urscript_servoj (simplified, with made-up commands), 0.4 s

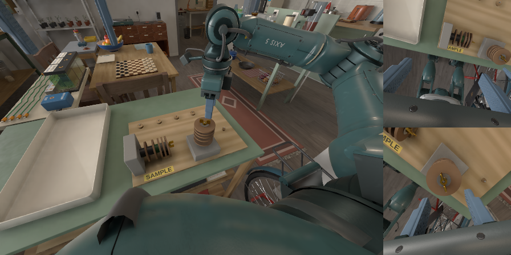R joints 99 53 -81 117 -78 102 13, 390 -207 223, 1 -1 -100, 79 -61 1, 56. L joints 144 15 -112 77 -39 99 -125, 413 59 424, 0 0 -100, 0 -100 0, 110. Torso joints 354. Base. Head -22 46. Camera 104 -29 483, 64 -25 -73, -37 -93 0
right: servoj([1.7253, 0.9204, -1.4062, 2.0372, -1.3640, 1.7873, 0.2297])
right: rq_move(125)
left: servoj([2.5162, 0.2695, -1.9595, 1.3482, -0.6828, 1.7220, -2.1779])
left: rq_move(0)
set_torso([0.354])
set_base([0.000, 0.000, 0.0000])
set_head([-0.3768, 0.8111])

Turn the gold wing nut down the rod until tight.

right: servoj([1.7752, 0.9794, -1.3605, 2.0371, -1.2981, 1.8599, 0.1910])
right: rq_move(115)
set_head([-0.3773, 0.8100])
